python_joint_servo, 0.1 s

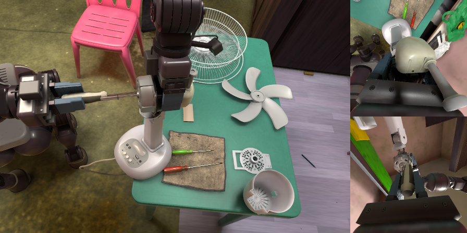R joints 109 1 -115 88 -44 -47 -20, 461 341 1034, 22 97 -4, -97 22 6, 25. L joints 64 102 -71 104 104 -59 93, 531 516 1053, 20 -12 -97, 96 -20 22, 74. Torso joints 247. Camera 788 368 1447, -42 30 -86, 43 90 10
right.servo_j([1.907, 0.024, -2.006, 1.543, -0.774, -0.826, -0.357])
right.gripper.move(0.025)
left.servo_j([1.117, 1.782, -1.247, 1.814, 1.822, -1.030, 1.621])
left.gripper.move(0.074)
torso.move(0.247)

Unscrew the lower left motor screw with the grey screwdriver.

right.servo_j([1.880, 0.048, -1.983, 1.560, -0.793, -0.816, -0.306])
right.gripper.move(0.000)
left.servo_j([1.120, 1.781, -1.243, 1.809, 1.850, -1.042, 1.616])
left.gripper.move(0.065)
